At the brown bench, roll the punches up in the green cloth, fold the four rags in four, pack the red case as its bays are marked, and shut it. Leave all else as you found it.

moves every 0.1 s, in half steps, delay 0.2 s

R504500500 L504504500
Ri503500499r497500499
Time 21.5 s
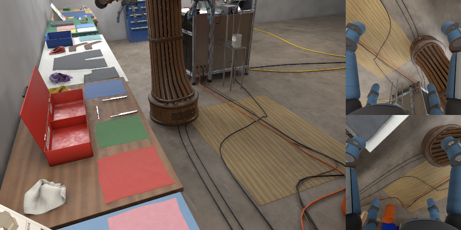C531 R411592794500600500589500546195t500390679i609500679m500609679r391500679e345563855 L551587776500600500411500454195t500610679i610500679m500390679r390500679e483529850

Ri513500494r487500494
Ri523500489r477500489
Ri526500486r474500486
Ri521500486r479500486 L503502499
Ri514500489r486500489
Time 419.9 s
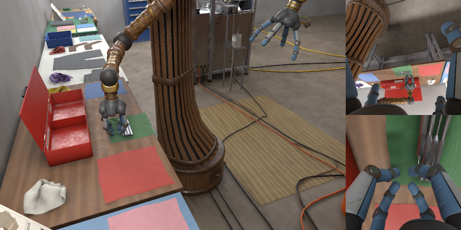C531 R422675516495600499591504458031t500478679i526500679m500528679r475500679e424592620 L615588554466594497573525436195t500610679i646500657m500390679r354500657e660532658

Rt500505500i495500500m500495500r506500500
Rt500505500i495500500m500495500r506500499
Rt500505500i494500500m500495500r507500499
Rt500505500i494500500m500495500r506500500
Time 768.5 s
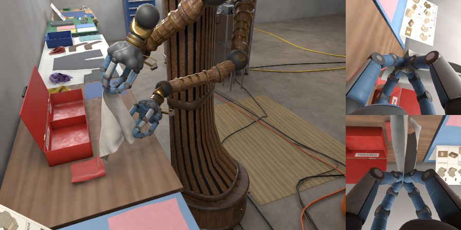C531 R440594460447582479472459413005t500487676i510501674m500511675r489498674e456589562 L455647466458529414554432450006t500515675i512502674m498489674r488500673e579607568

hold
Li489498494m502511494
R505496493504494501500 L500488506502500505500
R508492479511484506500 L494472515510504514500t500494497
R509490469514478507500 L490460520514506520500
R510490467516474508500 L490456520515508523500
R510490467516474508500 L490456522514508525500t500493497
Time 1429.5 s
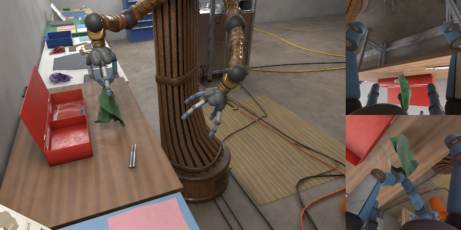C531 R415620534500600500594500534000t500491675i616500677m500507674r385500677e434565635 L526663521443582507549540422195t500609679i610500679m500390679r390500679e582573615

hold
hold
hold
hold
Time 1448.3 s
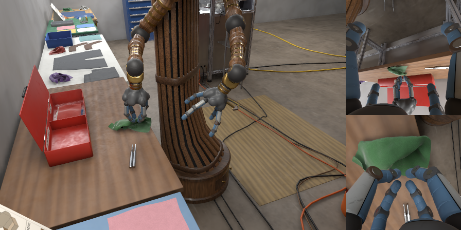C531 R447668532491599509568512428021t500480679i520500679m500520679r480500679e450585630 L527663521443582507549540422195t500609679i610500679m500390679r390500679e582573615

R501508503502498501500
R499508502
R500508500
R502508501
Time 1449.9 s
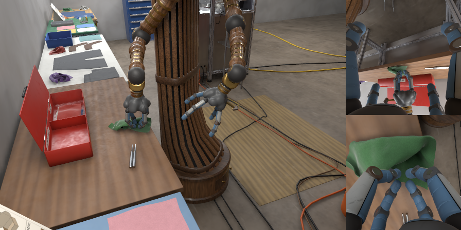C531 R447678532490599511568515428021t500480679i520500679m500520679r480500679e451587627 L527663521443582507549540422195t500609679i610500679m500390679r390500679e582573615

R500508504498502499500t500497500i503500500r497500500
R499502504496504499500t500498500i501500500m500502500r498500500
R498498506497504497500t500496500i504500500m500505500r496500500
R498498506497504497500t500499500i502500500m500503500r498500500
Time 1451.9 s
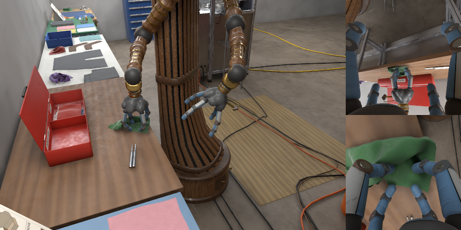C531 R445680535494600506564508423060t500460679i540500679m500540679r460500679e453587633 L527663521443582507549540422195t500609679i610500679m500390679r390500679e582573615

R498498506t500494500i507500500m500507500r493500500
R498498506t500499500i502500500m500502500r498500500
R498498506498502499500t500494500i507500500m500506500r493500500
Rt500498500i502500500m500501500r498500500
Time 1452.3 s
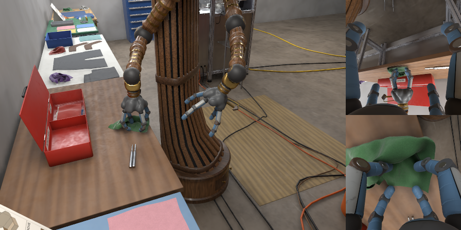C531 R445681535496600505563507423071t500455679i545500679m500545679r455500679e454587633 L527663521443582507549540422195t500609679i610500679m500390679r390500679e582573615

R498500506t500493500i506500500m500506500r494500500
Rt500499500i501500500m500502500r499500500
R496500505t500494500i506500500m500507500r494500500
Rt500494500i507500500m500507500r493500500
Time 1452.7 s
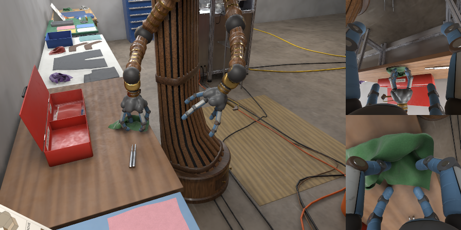C531 R445681536496600505563506422080t500450679i550500679m500549679r450500679e454587634 L527663521443582507549540422195t500609679i610500679m500390679r390500679e582573615

R499498504
Rm500504500
hold
hold
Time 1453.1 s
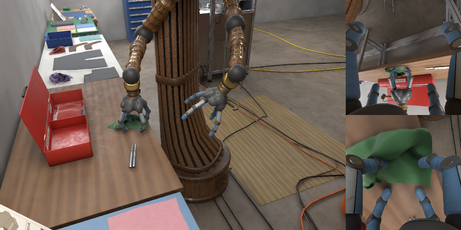C531 R444681536496600505563506422094t500443679i557500679m500557679r443500679e454587635 L527663521443582507549540422195t500609679i610500679m500390679r390500679e582573615

R499496504496500499500t500501500i498500500m500498500r502500500
R500496506495500496500t500505499i494500499m500494499r506500499
R500494506497498497500t500510498i486500497m500487498r514500497
R498494506497498497500t500516496i479500494m500479495r521500494
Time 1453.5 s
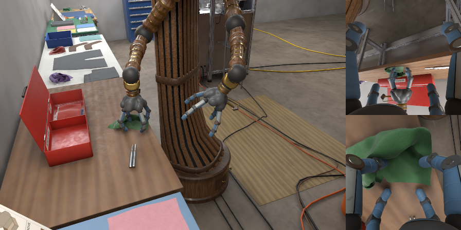C531 R444680537497600503563505422095t500443679i557500679m500557679r443500679e454587635 L527663521443582507549540422195t500609679i610500679m500390679r390500679e582573615

R498496506495498496500t500516496i479500494m500479494r521500494
R500496506495498496500t500497502i505500503m500504502r495500503
R500496506t500492503i512500505
R497498507498498499500t500494503i510500504m500509504r490500504
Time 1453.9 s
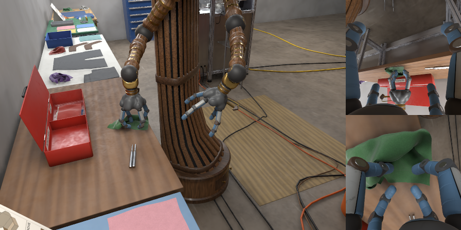C531 R444680537499600500564501423057t500460675i536500674m500536674r464500674e454586638 L527663521443582507549540422195t500609679i610500679m500390679r390500679e582573615

R497500507500496500500i502500501r498500501
R499500508500496500500t500502500i498500500r503500500
R499498508500496500500m500498500
R499498508500496500500t500506498i492500498m500492498r509500498
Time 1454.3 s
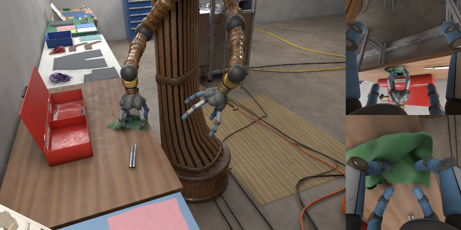C531 R444680538500600500566500425075t500453679i547500679m500547678r452500679e454585639 L527663521443582507549540422195t500609679i610500679m500390679r390500679e582573615

R499500508500494500500t500505500i496500500m500496500r504500500
R499500508500494500500i496500501m500497501r504500501
R497498507500494500500t500502501i498500501m500498501r502500501
R497498507500494500500t500504500i496500500m500496500r504500500
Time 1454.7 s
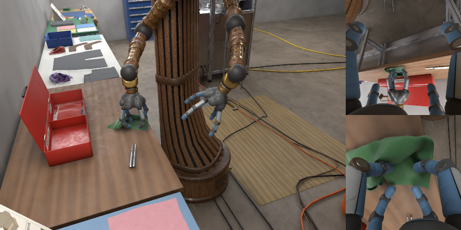C531 R443680540500600500568500427064t500458678i542500678m500542678r459500678e453583640 L527663521443582507549540422195t500609679i610500679m500390679r390500679e582573615

R499500508500494500500t500504500i495500500m500495500r504500500
R499500508500494500500t500501500i498500500m500498500r502500500
R500500504501496503500t500505498i491500497m500492497r509500497
R502502501504500506500t500501500i498500499m500498499r503500499
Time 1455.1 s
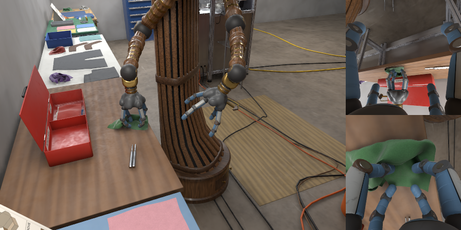C531 R443680541500600500572500430057t500462678i538500679m500538679r462500679e452582641 L527663521443582507549540422195t500609679i610500679m500390679r390500679e582573615

R503504499507500509500t500505498i492500497m500492497r508500497
R502504501507500509500t500499502i503500502m500502502r496500502
R502504501508500507500t500501500i499500500m500500501r501500500
R500504500508500507500t500501500i498500500m500499500r502500500
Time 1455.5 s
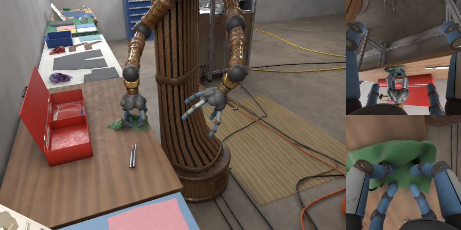C531 R443681541495600504572506431047t500465677i532500677m500532676r469500677e451582639 L527663521443582507549540422195t500609679i610500679m500390679r390500679e582573615

R499502502505502504500t500501499i499500499m500499499r502500499
R499502504500504500500t500497501i504500501m500504501r496500501
R499502504498504499500t500493501i510500501m500510502r490500501
R499500502498504499500t500496501i507500502m500508503r493500502
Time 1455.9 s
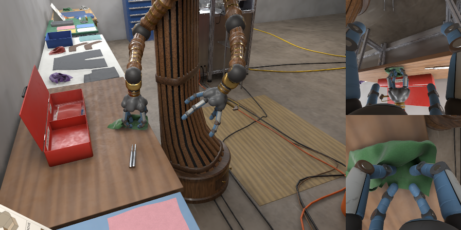C531 R443681541492599508571512431047t500466678i532500677m500532676r469500677e451583636 L527663521443582507549540422195t500609679i610500679m500390679r390500679e582573615

R500500500498504499500t500493500i509500501m499514503r491500501
R500502500498504499500t500497500i503500500r496500500
R500502500498504499500t500493500i507500500m499518503r492500500
Rt500498500i502500500m499515503r497500500
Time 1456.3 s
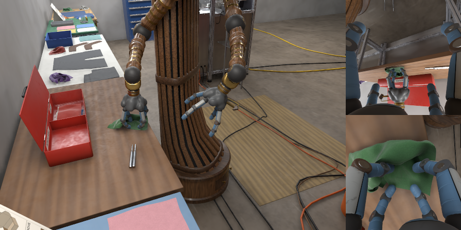C531 R443681541493599507569510429060t500458679i542500679m500537677r459500679e451584637 L527663521443582507549540422195t500609679i610500679m500390679r390500679e582573615

R500502500501502498500t500494500i507500500m499519502r493500500
R500504500501504498500t500497500i503500500m499516503r497500500
Rt500493500i507500500m500519502r493500500
R502504501500502500500t500497500i503500500r497500500
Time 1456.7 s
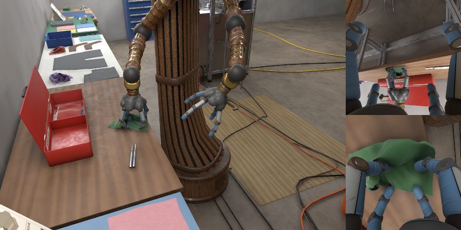C531 R442681541494600506568509427076t500453679i547500679m500548678r453500679e452584637 L527663521443582507548540422195t500609679i610500679m500390679r390500679e582573615

R502504501500502500500t500494500i507500500m500520502r494500500
R502506501500502500500t500497500i504500500m500515502r497500500
R499506502499502502500t500493500i506500500m500517502r494500500
R499506502499502502500i503500500m499514502r496500500
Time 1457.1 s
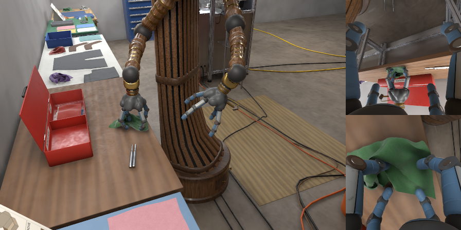C531 R442681541495600505566507426091t500447679i553500679m500558678r447500679e453584638 L527663521443582507549540422195t500609679i610500679m500390679r390500679e582573615

R502506501502502501500t500491501i506500500m499517502r494500500
R502506501502502501500i504500500m499514502
Rt500494500i506500500m499516501r494500500
R500506500502502501500t500498500m499513501
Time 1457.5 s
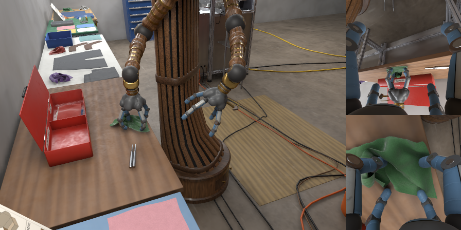C531 R442681541496600504565506425103t500441679i558500679m500563678r442500679e453584638 L527663522443582507549540422195t500609679i610500679m500390679r390500679e582573615

Rt500496500i506500500m499515501r494500500
Rm499512501
Rt500497500m499510501
Rm499507501
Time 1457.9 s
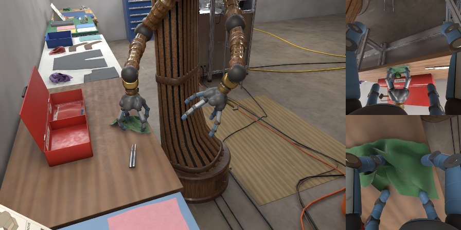C531 R442681540497600504564505424118t500435679i565500679m500572678r435500679e454585638 L527663521443582507549540422195t500609679i610500679m500390679r390500679e582573615

Rm499504501
Rm499502502
Rt500503500i496500500m500499501r504500500
R501506503503502503500t500505499i494500499m500496500r506500499
R500506504t500503500i496500500m500496500r504500500
R500506506503502503500t500498500i503500500r497500500
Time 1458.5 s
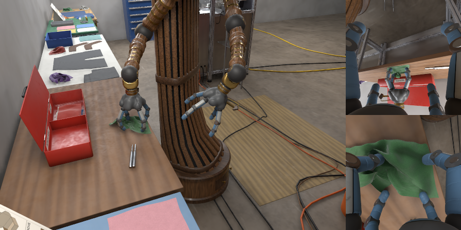C531 R442681540497600503565505424120t500434679i566500679m500573679r434500679e454585639 L527663521443582507549540422195t500609679i610500679m500390679r390500679e582573615

R497506507504502501500t500492500i509500500m500499500r491500500
R497504507504502501500t500496500i505500500m500495500r495500500
R497504507t500493500i507500500m500500501r493500500
R499504508501502503500t500497500i504500500m500498501r496500500
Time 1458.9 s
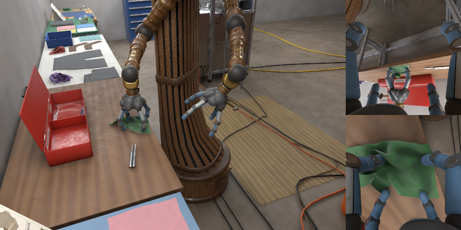C531 R442681540497600503563504423119t500434679i566500679m500572678r434500679e454585639 L527663521443582507549540422195t500609679i610500679m500390679r390500679e582573615

R499504508501504503500t500493500i508500500m500504501r492500500
Rt500498500i503500500m500501501r497500500
R500504506504502501500t500494500i507500500m500507501r494500500
Rt500497500i502500500m500505501r498500500
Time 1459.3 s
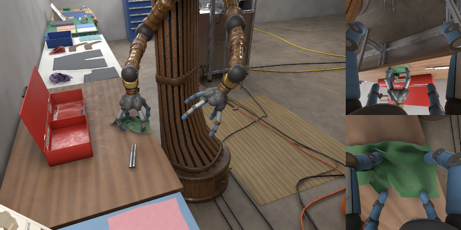C531 R442681541497600502562504422126t500428679i572500679m500573679r428500679e455585640 L527663521443582507549540422195t500609679i610500679m500390679r390500679e582573615

R500504506502502501500t500493500i507500500m500510500r493500500
R500504506t500498500i502500500m500507500r498500500
Rt500493500i507500500m500513500r494500500
R500504504502502501500t500497500i502500500m500509500r498500500
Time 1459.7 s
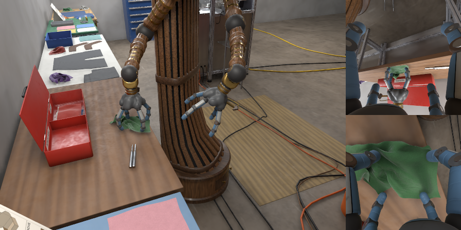C531 R442681542497600503561504421134t500422679i577500679m500576679r423500679e455585641 L527663521443582507548540422195t500609679i610500679m500390679r390500679e582573615

Rt500491500i507500500m500514500r493500500e494498493
R500504504502502501500t500496500i502500500m500509500r498500500e486492493
R500502506t500492500i507500500m500513499r493500500e488494493
R500502506503502503500t500499500i502500500m500506500r498500500e496500494
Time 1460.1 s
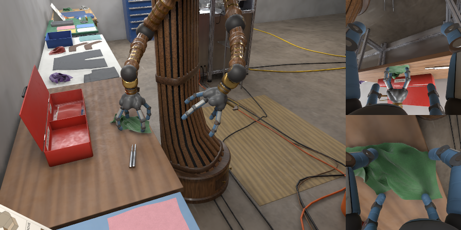C531 R442681542498600502560503420148t500417679i582500679m500584679r418500679e455585641 L527663521443582507549540422195t500609679i610500679m500390679r390500679e582573615

R500502504501504503500t500496500i507500500m500509499r493500500
R500502504t500500499i502500500m500503500r498500500
R500502504502502501500t500495500i506500500m499506500r494500500
R500502504t500498500i503500500m499502500r497500500
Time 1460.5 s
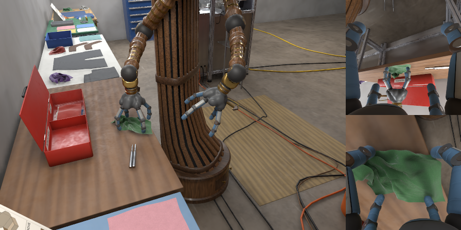C531 R442681543497600502558504419164t500411679i587500679m500595678r412500679e454583642 L527663521443582507549540422195t500609679i610500679m500390679r390500679e582573615

R500502504502502501500t500494500i507500500m500505500r493500500
R500502506t500498500i503500500m500501500r497500500
R500502506502502501500t500494500i506500500m500504500r494500500
Rt500498500i502500500m500501501r498500500
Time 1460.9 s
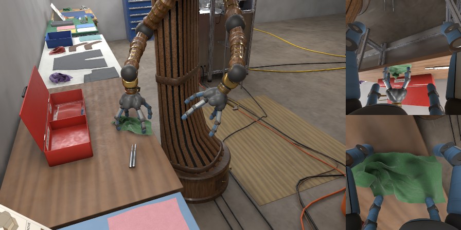C531 R442681544498600503557503418173t500407679i593500679m500600678r407500679e455584642 L527663521443582507549540422195t500609679i610500679m500390679r390500679e582573615

R500500506502502501500t500494500i506500500m500504501r494500500e489494494
Rt500498500i502500500m500500501r498500500e483488494
R498502506t500494500i506500500m500504500r494500500
R498502506502502501500t500498500i502500500m500501500r498500500
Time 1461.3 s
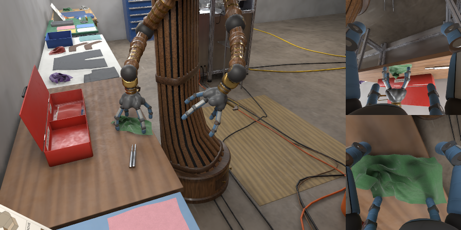C531 R441681545498600503556503417183t500401679i598500679m500604678r402500679e454583643 L527663521443582507549540422195t500609679i610500679m500390679r390500679e582573615

Rt500495500i506500500m500505500r494500500
R500500504t500498500i502500500m500501501r498500500
R500500506501502503500t500494500i506500500m500505500r495500500
Rt500496500
